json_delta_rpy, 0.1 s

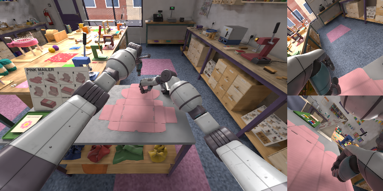R 858 0 51, 24 22 -95, 25 93 28, 0, tips 20 53 152, 30 64 154, 7 60 153. L 1013 38 115, -14 -1 -99, -99 1 14, 14, tips 24 -34 133, 26 -83 135, 9 -54 93. Base. Head 0 42. Camera 197 2 603, 74 0 -67, 0 -100 0

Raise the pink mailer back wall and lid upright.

{"right": {"position": {"x": 0.6, "y": -0.3, "z": -0.4}}, "base": {"forward": 0.5, "left": 9.1, "turn_left": -1.0}}
